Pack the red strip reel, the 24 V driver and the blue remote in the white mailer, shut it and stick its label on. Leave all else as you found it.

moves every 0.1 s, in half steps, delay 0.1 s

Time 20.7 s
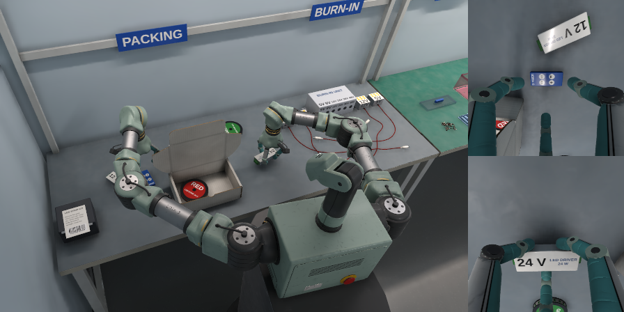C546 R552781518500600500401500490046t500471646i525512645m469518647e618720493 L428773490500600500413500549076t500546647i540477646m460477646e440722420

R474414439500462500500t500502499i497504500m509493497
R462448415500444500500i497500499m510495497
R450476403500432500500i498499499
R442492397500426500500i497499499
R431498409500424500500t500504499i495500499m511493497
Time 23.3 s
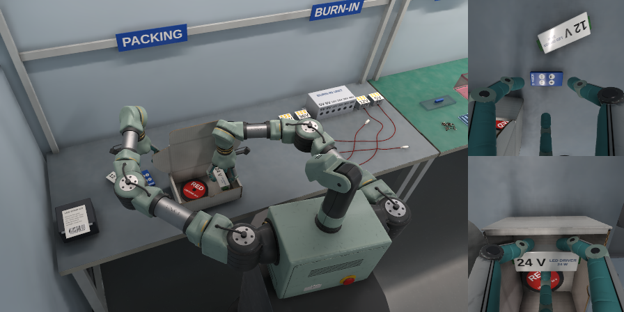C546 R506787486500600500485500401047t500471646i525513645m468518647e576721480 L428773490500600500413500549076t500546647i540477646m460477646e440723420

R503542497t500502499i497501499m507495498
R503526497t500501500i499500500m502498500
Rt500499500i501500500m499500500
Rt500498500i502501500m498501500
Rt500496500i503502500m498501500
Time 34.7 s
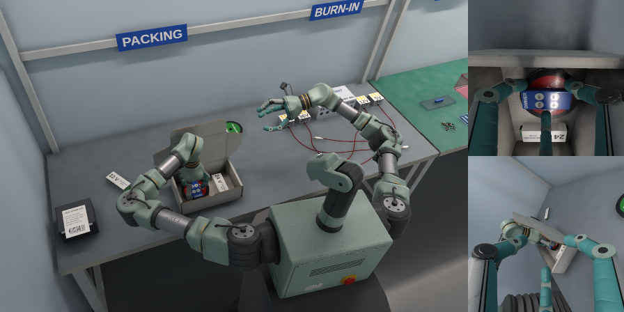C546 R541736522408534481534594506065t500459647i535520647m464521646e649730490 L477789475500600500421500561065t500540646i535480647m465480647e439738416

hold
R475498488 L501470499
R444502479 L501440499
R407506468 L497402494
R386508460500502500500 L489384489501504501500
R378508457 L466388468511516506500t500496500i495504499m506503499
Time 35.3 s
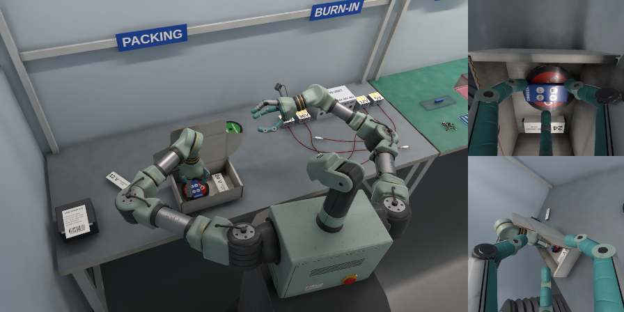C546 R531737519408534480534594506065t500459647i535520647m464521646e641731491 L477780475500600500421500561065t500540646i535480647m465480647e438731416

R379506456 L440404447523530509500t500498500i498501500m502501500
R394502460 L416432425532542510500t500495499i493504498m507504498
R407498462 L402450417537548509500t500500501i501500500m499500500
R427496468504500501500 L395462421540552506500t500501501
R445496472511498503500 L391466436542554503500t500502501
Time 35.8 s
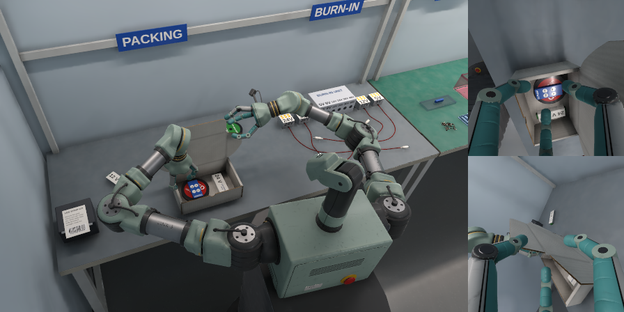C546 R508738511408534481534594505065t500459647i535520647m464521646e624730493 L462763464497598519438483577056t500537646i531482646m469482646e429723389

R469496483524494505500 L394470483547556499500i501499501
R489494491535490508500 L402476534547558496500
R501494496542486509500 L410482579547556494500
R506494497545486509500 L418486602543554492500
R506494494545486509500 L424490611541550488500
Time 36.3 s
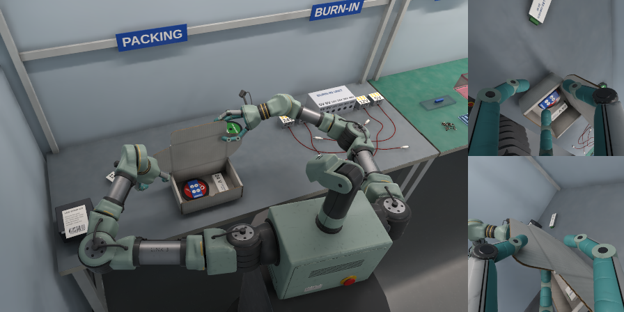C546 R502737508408534482529592526065t500459647i535520647m464521646e621730493 L441758467514587547471458586060t500538647i533481647m467481646e428723371

R507492490548486509500 L429490608538548488500
R510492485548488509500t500500499 L441492591533540488500
R513492479548490509500 L455492569524530490500
R513494476547492508500m503500500 L474492539514518495500
R514494475548492506500
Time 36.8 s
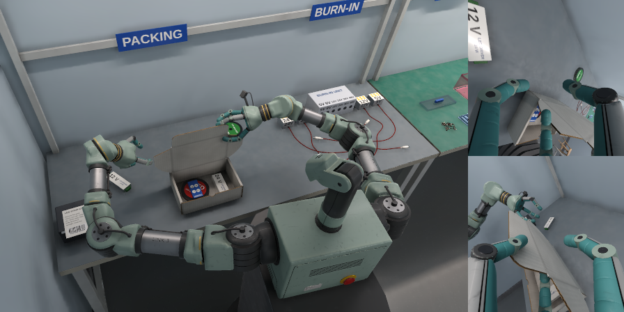C546 R503737506407534486520579558066t500459646i535520647m461519647e625730493 L428757487537572558491440580060t500538647i533481647m467481646e429728388

R514496478549492505500m505502500
R513498479551492506500m506502500
R512500480551492506500m508502500
R512504483549490505500
R510508485551488504500t500500501m509503499
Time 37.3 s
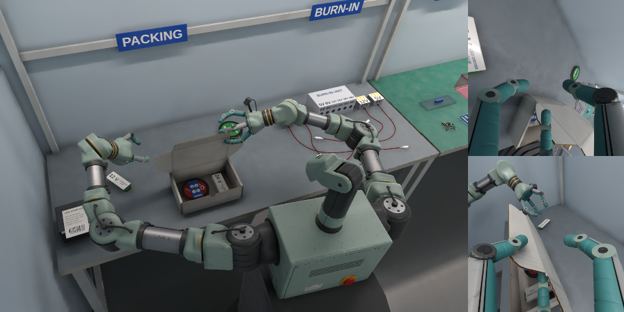C546 R505736501406534492513556582066t500459646i535520647m460516647e629729493 L427756488539571559492439579060t500538647i533481647m467481646e429728389

R509512486549486502500
R506518486548486503500m508505499
R506526489545486503500m507507499
R504538490538486502500t500501500m505508499
R504548496528490500500t500501500m503510500
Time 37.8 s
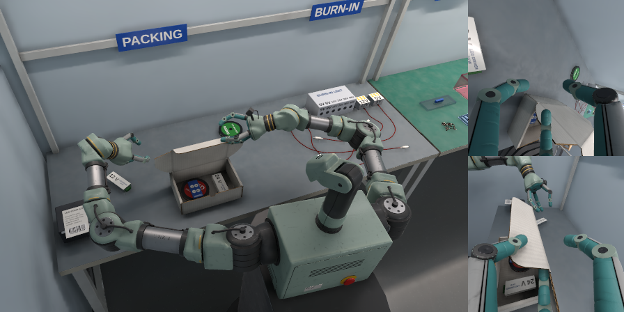C546 R506739498406533494503526596061t500459647i535520647m469514645e631729493 L427756488539571559492439579060t500538647i533481647m467481646e429728389

R501558501513496499500m500512501 L503498500
R501562507497502500500t500501500m497511501
R500562514482508498500m495511502
R507556518472510497500m494510502
R541536525475510497500m494509502
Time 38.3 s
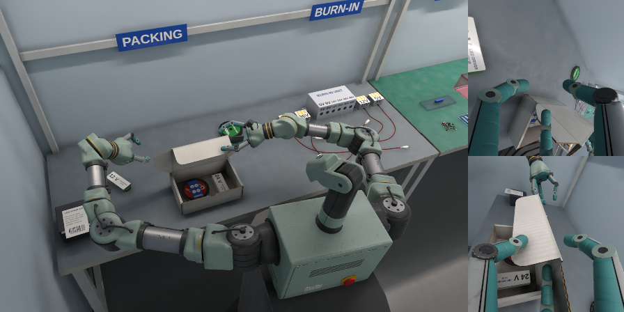C546 R506749499406533494503524597062t500460647i535520647m470521646e631737492 L428756489539571559492439579060t500538647i533481647m467481646e429728389

R583516531t500501499m495506501
R620500537t500503499m496502500
R635490539497502500500t500504499m499494500
R625488540490506498500i499499499m499493499
R606490540477516497500t500504499i493496498m505491498e581490480
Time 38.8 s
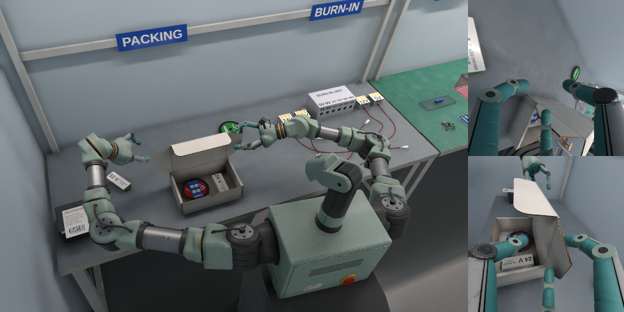C546 R524752506406534495507533594067t500460646i535520647m464525647e649740488 L428756489539571559492439579060t500538647i533481647m467481646e429728389

R570494535458530494500t500510498i486492496m513490496e557466489
R542496529439544492500t500501500i500500501m502498500
R521496524429554491500t500498501m499500501
R515498524425558489500i507504502e507450504
R512500524422560489500m498501501e493460507
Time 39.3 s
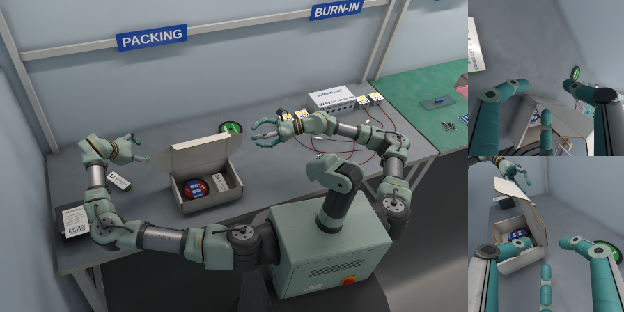C546 R536752514408539506531562572057t500463646i531518647m468518646e658730487 L427756489539571559492439579060t500538647i533481647m467481646e429728389

R511500528418564490500
R508500531414566489500
R508500534411568489500
R507502533411568489500
R507500533411568489500
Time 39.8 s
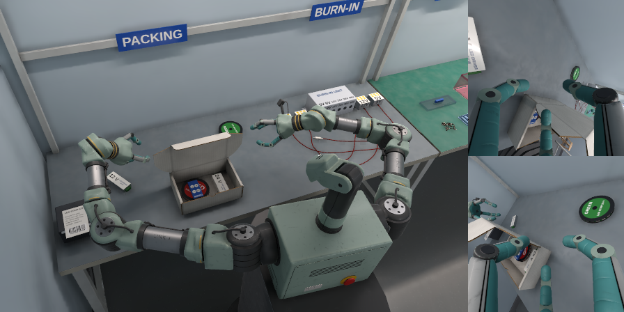C546 R538753521418554519556583506060t500462646i533519647m467519647e654724489 L427756489539571559492439579060t500538647i533481647m467481646e429728389

R497502531417566489500
R484504532425560489500
R463510528441546491500
R445512520465528495500
R443512511484512498500
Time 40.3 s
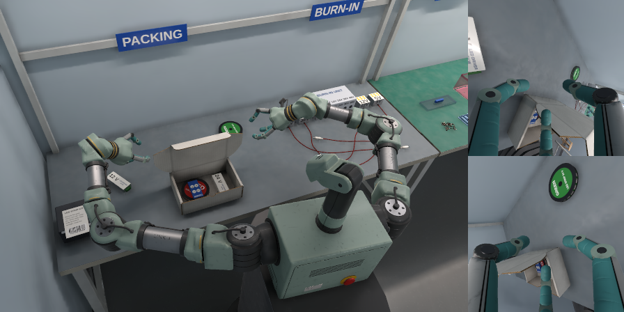C546 R535755528431570517550564441060t500462646i533519647m467519647e640720492 L427756489539571559492439579060t500538647i533481647m467481646e429728389

R462506501
R484502498
hold
hold
hold
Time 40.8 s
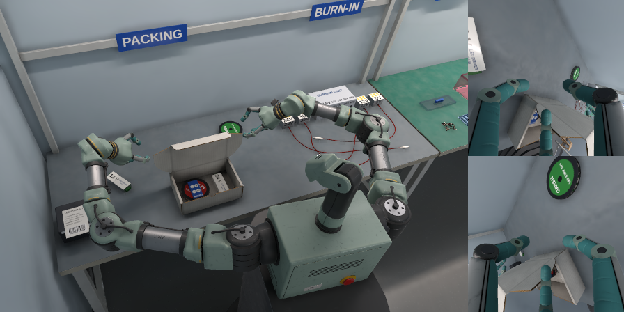C546 R529756528431571516548561437060t500462646i533519647m467519647e635720493 L427756489539571559492439579060t500538647i533481647m467481646e429728389

R494498491 L514498497
R488498481 L524498496
R485496476 L531496492
R488496473 L528496489
R496496473 L526496483
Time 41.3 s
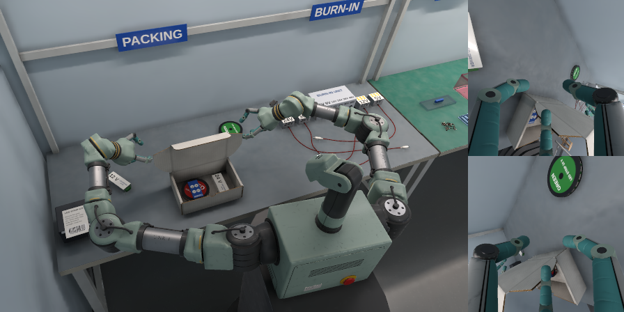C546 R526756526431571517548561437060t500462646i533519647m467519647e634720493 L431756488539571559492439579060t500538647i533481647m467481646e429728386

R503498472 L520496480
R506498472500498500500 L519496479
R506498472m496501500 L519498479501502499500m497499501
R503498472500494500500m495501501 L522498479501506499500
R499498470500490503500m494501501 L524498479501510499500m494500502
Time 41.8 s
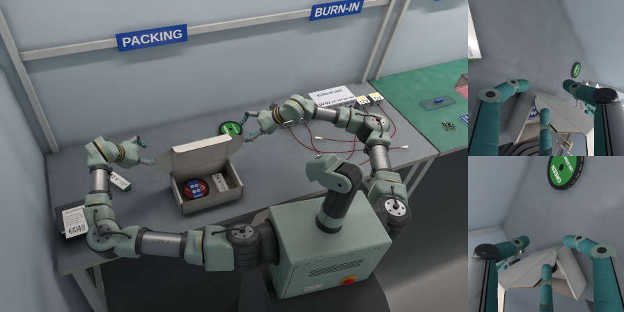C546 R527756521431571516549561438057t500462646i533519647m472518646e636720493 L434756484539571559493439579057t500538647i533481647m471481646e428728381

R496498470500488503500m492501501 L527496482501512499500m493500502
R493498467500486503500m491501502 L530496485501514499500m491500502
R491498465500482503500m489500502 L536498485503518497500m490500502
R485498462501478504500m488500502 L541498488503522497500m488500502
R479496464500476506500m489499501 L545498492503524497500m489501501
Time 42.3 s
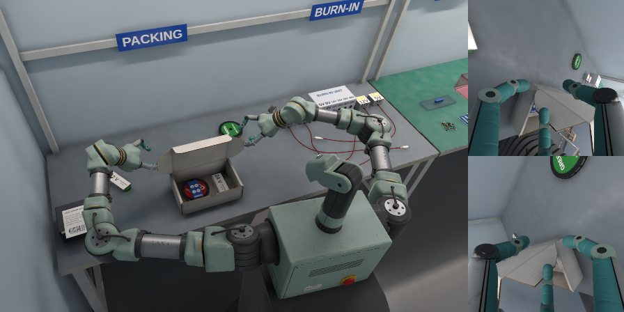C546 R526757515429570509554562443059t500462646i533519647m470520647e636721493 L439756480546570555500438578059t500538647i533481647m470480647e428728380

R474494470500474506500m491499501 L545496498503526497500m491502500
R469494474500472506500 L547494505503528497500
R466496474499470504500m495498500 L547494508503530497500
R464496474500468506500m497498500 L545496509503532494500m497502500
R462496475500466506500m498498500 L547498511503534494500m498501500
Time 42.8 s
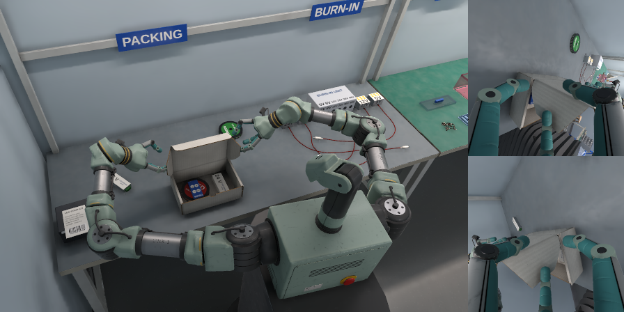C546 R520757509426567494562564455062t500462646i533519647m463520647e630724493 L447756480557568546514436576062t500538647i533481647m464481647e429729386

R462498478500466506500m499498500 L545498512503536494500
R462500481499466504500m499498500 L546498513501534496500m499501500
R472502480499474504500m499498500 L540502506501528496500m499501500
R483504474499480504500m500498500 L534504495501518499500m499502500
R498512466 L527512479501510499500m499502500
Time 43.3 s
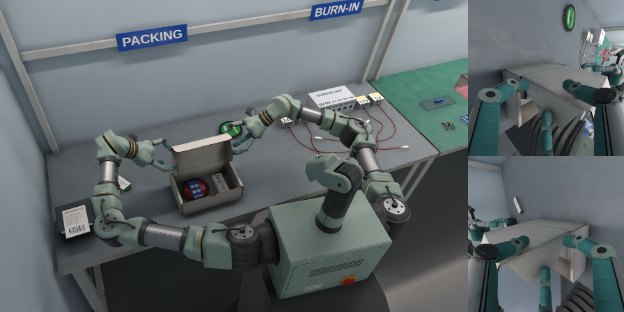C546 R512757505428565477569566470061t500462646i533519647m465519647e621727493 L456757482569565533529434569061t500538647i533481647m465481647e431731395

R509516458 L527516465m499502500
R515522455m499499500 L523522461m500501500
R516526456 L520524461
R516530459 L519528462
R516534462m499500500 L517530463
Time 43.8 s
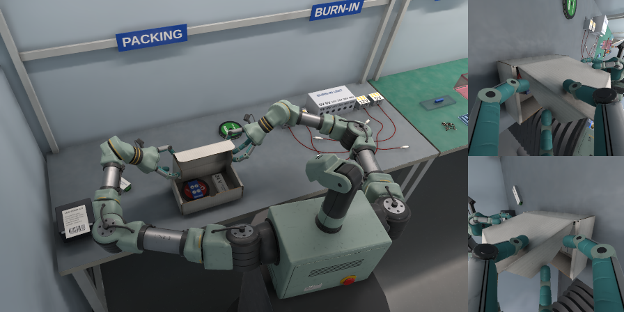C546 R514761497428564474569567472062t500460647i533519647m466518647e625730493 L460761476570564531531434568060t500538647i533481647m466481646e429732387

R516538465t500503500m499500500 L515534463
R516540468t500504499i496498499m504498499 L513536468
R515540472t500507498i492496498m508495498 L510540470m500501501
R513540476t500509498i491495498m509494498 L510538476t500498499
R510530485 L506528483t500497499
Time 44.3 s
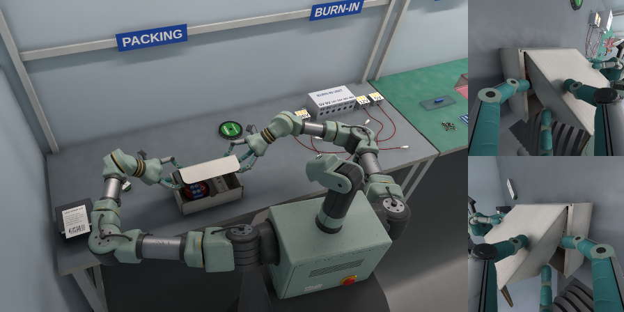C546 R516768490428564474569567472055t500460646i528517645m471518646e628736492 L463769469570564531531433568061t500540647i533481647m467480647e429733380

Rt500506499i499499500m502498500
Rt500503500i502501501m498500501 Lm499502500
Rt500502500i504502501m496500501
R503502500i504502501m495501501 Lm499503499
Rt500501500i504502501m495501501 Lt500497500
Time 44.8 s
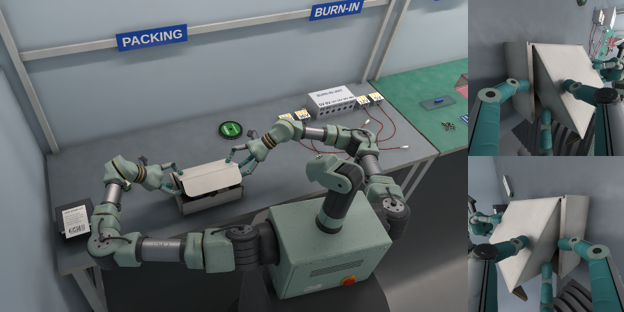C546 R517771489428564474569567472051t500461646i527516645m475516645e629737492 L463772468570564531531434568061t500539646i533481647m467480647e429733379

R511488506i503502501m495501501
R527468516m495501501
R538432516i502501500
R542396506500500500500t500502500i502501500 L504498499t500497499
R531384486504496501500t500500501i503501500m497501500
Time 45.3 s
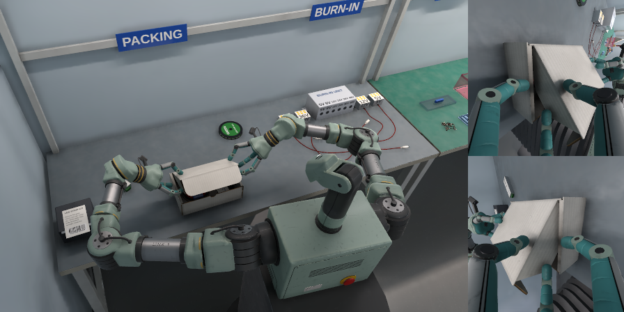C546 R521766491428564474569566472057t500462646i531518646m470518646e633732492 L463772468570564531531433568060t500538647i533481647m466482646e429733379

R513394470510492504500t500499500i502501500
R492422460520486509500t500499500e493448504
R474452456530482513500e480466503 Lm500501500e500498506
R462474453537478515500
R455486448538476516500
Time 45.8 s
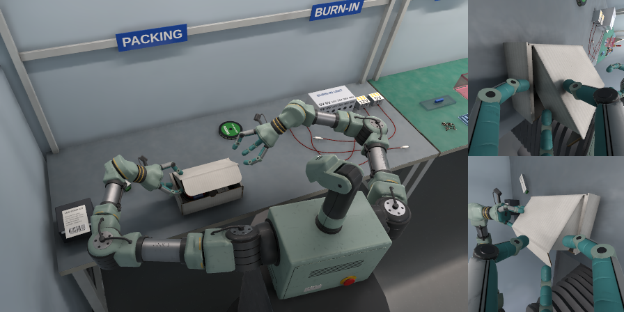C546 R521748485427564476568572485060t500462647i533519646m467519646e633721493 L463772468570564531531434568060t500539646i533481647m467482646e429733379

R454490447539476518500 Lt500496500
R451492447539476518500
R453492448539476518500 Lm500501501
R453492448539476518500
R455496451538476516500
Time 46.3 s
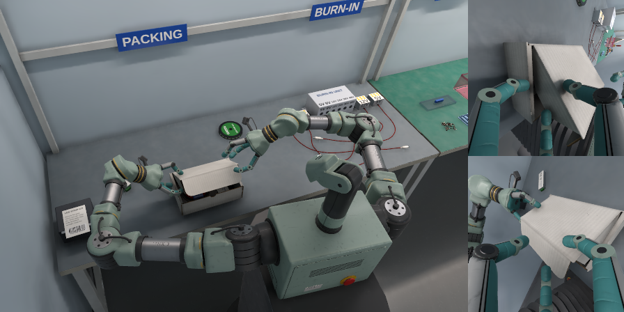C546 R510747475423561481558579518060t500462647i533519646m467519646e624720493 L463772468570564531531434568060t500538647i533481647m467481647e429733379

R458498454537476517500
R465508464534478515500 Lt500496499
R478522477527482510500
R487532490523486506500
R494536500518488504500
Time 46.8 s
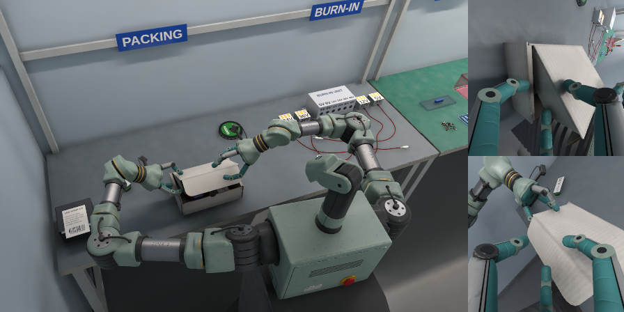C546 R502748467420558483545576546060t500462647i533519646m467519646e617720493 L463772468570564531531434568060t500538647i533481647m467481647e429733379

R494536506518486504500 Lm500500499
R493534513520486506500
R491532520511492503500m500501501 L492490494t500499500i493504500m508505500
R491530528494504500500 L470474490i489506500m510507500
R493528527486512497500 L447460477501496501500t500500501i489506500
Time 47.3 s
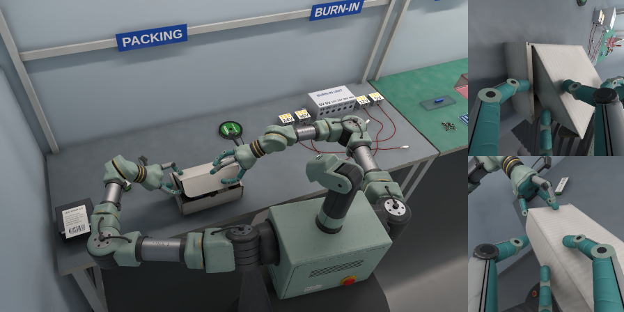C546 R500756470420557483539572558060t500462647i533519646m466517646e616725493 L463771467570564531531434568056t500538647i530483647m470482647e429732379

R496530518490508498500m501503501 L428454461504488504500t500499500m507505500
R500532503504498501500m501505501 L422464442506476509500t500488497i490506495m511507495
R502534490520486506500 L422480428507466510500t500477492i479512488m521512488
R504536482528482506500m502506500 L428494420508460511500t500494500i498501500m502502500
R506538480528480506500m503506500 L432502418510458513500t500495503i504498504m496498504
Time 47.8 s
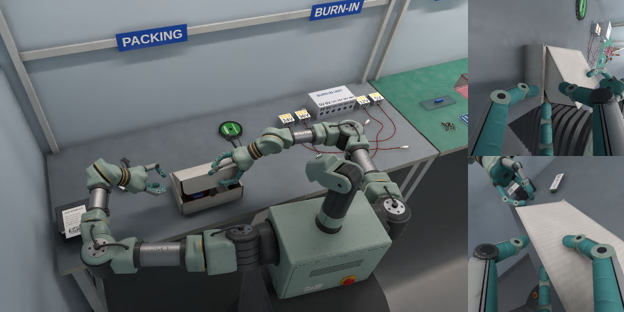C546 R499763472420557483539572558061t500462647i533519646m466516647e616729493 L447765458563566542524433570015t500522642i510494640m490494640e429723362

R506534486517490503500m503506500 L432506418511456514500t500500501i500500502m501500502
R506526494496504499500m503506500 L432506418510456516500t500501502i504498503m496497503
R506518500479516495500m503506500 L430506420510456513500t500498500i498501500m502501500
R508512500475518494500i497502501 L432506418510456513500t500491497i491505496m508505496e541454413
R510510493480514494500 L432506418510456513500t500499500i501500500m499500500
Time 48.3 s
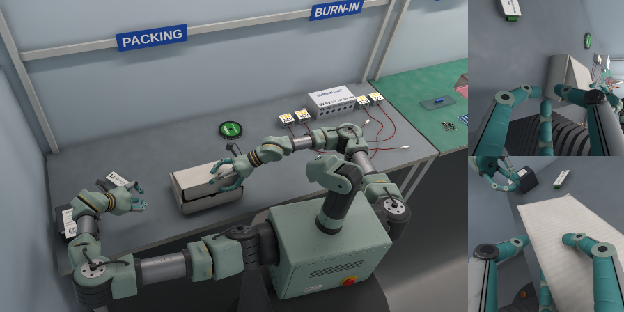C546 R500768469420557483537570561062t500462647i536515646m466520647e616734492 L431767442539567563508429570022t500522646i515491646m485491645e436707340

R514506480489508497500i497504501m505503499 L433506420510456513500t500501501i505497502m495497502
R519508471i496505500m506501499 L433506420510458513500
R519510465i494505500m506499499 L433506420508458514500t500501501
R517516463i492505500m501497500 L433504420510456516500
R515522466i491505499m498496500 L433504420510456516500
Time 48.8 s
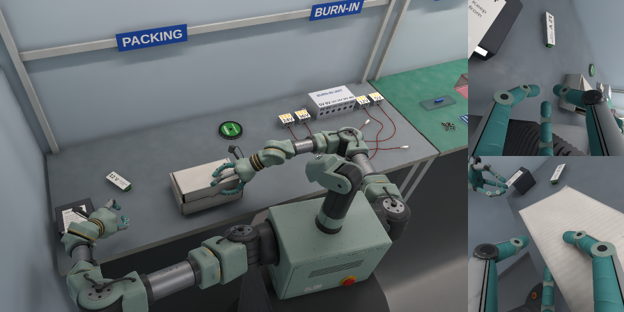C546 R502770465419557483541573554062t500462647i538517647m470523646e618737492 L416769426511564576494424565025t500521646i518490647m482490647e445703325

R513530473i490506499 L433506420511456514500
R510534479i491505498m498498500 L433506420510456513500
R507530487 L435506424510458513500
Ri495502499e494508497 L439506428508460511500
R504508496 L450504440507468510500
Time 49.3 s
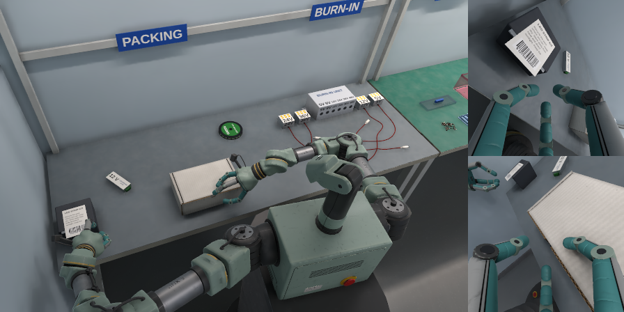C546 R504776461420557483541573554059t500462647i530521646m468519647e619742491 L400770410480558579482419555026t500521647i518490647m482490647e454706314

Ri497502500 L464502457506476509500
Ri498502500 L479500473503486506500
hold
Ri498503500
Ri499503501 L501498499500498500500
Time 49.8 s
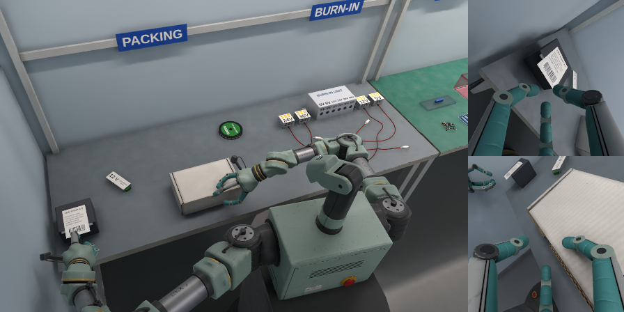C546 R504777461420557484541573554059t500462647i531519646m468519647e619742491 L393771403467555577479416550026t500521647i518490647m482490647e456707311

hold
Ri499503501
hold
R501494499t500504500i496499500m504498500 L500498503
R501468501t500512500i491495500m510494500 L493512518
R504440510497502497500t500512500i491494500m510494500 L484526535
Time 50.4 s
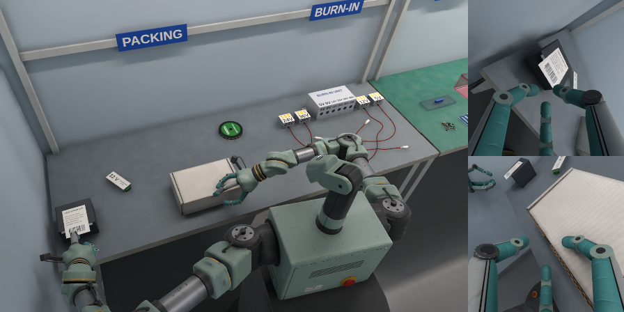C546 R504776461420557483541573554052t500466647i529518646m471517647e619741491 L393772404467555577478416550026t500521647i518490647m482490647e455707311

R516426545489506486500t500506498i493495498m508495498 L481534546
R531434584478512474500t500514495i482489492m518489492 L481532546
R542448618467516466500t500503499i497498499m504498499 L484520541
R546456625462516467500t500509498i491495497m509495497 L488512534
R539466609465514473500t500494503i507504504m493504504 L490504530
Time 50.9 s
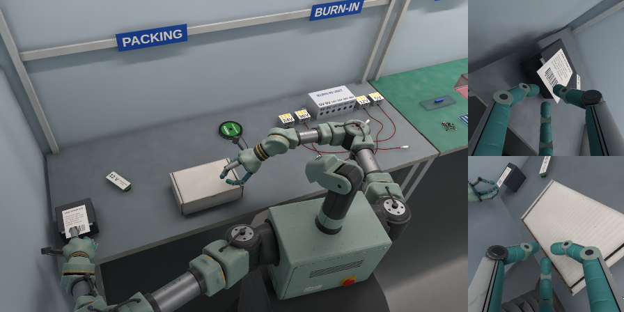C546 R510765478429567480557572539022t500479644i516509643m485509644e622725493 L389778413467555577478416550026t500521647i518490647m482490647e448712319

R533474582472510480500t500496502i506503503m493504503 L490500527
R519484548482506487500 L493498518
R510490521t500498501 L497498508
Ri502501501
hold
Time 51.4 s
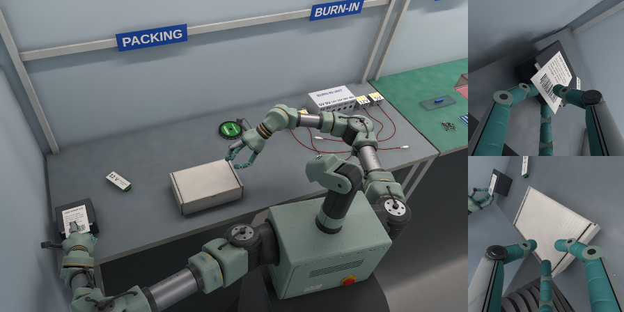C546 R514762489434571473566571526034t500475647i521512646m478513646e622722493 L387779417467555577478416550026t500521647i518490647m482490647e445712322

hold
R504498499
hold
Lt500496500i496502500m504502500
Lt500495500i496503500m504503500
Lt500495500i495503500m504503500
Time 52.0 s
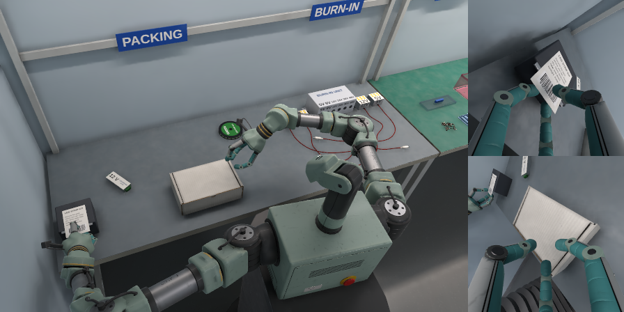C546 R514762489434571474566571526035t500474647i522513647m478513646e623722493 L387779417467555577478416550020t500518647i516491647m484491647e445712322

Lt500495500i495503500m505503500
L501496499t500495500i495503500m505502500
Lt500495500i495503500m505503500
Lt500495500i495503500m505503500
Lt500495500i495503500m505503500
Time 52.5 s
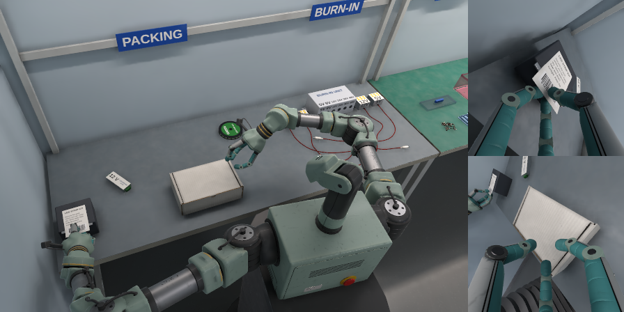C546 R514762489434571474566571526035t500474647i522513647m478513646e623722493 L387779417467555577478416550006t500511647i509495647m490494647e445712322

Lt500500499i494503500m505503500
Lt500496498i495503497m505503497
Lt500489494i486508490m513508491
Lt500482490i479512483m521512484
L503496497t500480488i477513481m523513481
